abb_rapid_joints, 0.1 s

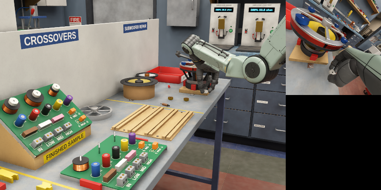R joints -3 27 78 -39 -103 82, 661 -98 898, 1 -2 -100, 2 -100 2, 16, tips 20 38 148, 30 73 150, 8 74 150, -13 48 73. Torso joints 700. Base. Camera -332 948 1279, 79 -54 -28, -56 -83 0
MoveAbsJ [-3.0,27.1,78.4,-39.4,-102.9,82.0], vmax, fine, tool0;
g_MoveTo 16.4;
Set_thumb [20.3,37.7,148.5];
Set_index [30.5,72.7,149.8];
Set_middle [8.0,73.8,150.2];
Set_ring [-13.3,48.5,73.2];
Set_torso [700.2];
Set_base [0.0,0.0,0.0];

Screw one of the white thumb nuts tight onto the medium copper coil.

MoveAbsJ [-4.6,26.3,84.7,-40.5,-106.1,76.6], vmax, fine, tool0;
g_MoveTo 1.6;
Set_thumb [20.6,47.4,145.8];
Set_index [29.7,68.3,148.4];
Set_middle [7.6,68.3,148.3];
Set_ring [-13.3,49.5,70.9];
